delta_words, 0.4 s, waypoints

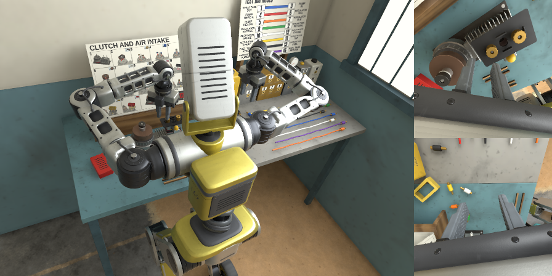R 250 707 1039, 0 100 1, 62 0 -79, 50. L -101 764 926, 0 100 1, 95 0 -31, 27. Base. Camera 1696, 7 68 73, 99 -10 0

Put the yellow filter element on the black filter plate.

R left 71 down 30 away 67 tipaway 1 cw 26 tipright 3 open 8 L left 81 up 15 near 74 ccw 34 B501500500
